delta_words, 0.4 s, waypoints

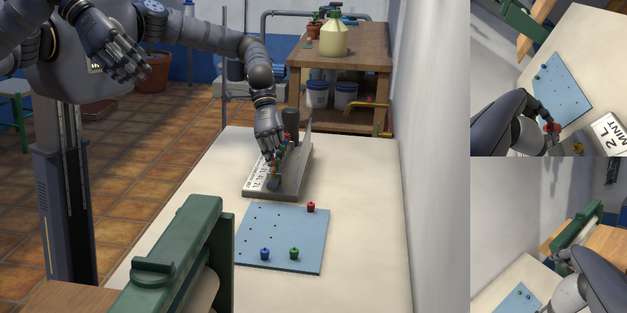R -179 247 1139, 71 67 23, 21 11 -97, 96, tips 15 -12 123, 21 106 124, 4 106 125, -13 107 122, -28 104 102. L 100 574 1455, 28 96 -4, 13 0 99, 6, tips 15 -32 124, 16 -61 126, 7 -45 63, -10 -42 56, -22 -41 51. Base. Camera 696, 0 36 93, 100 -1 0

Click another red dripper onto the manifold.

R right 0 L right 9 up 2 away 31 ccw 3 close 6t504467485i505532484m500499499r500498499l500499499 B500500500
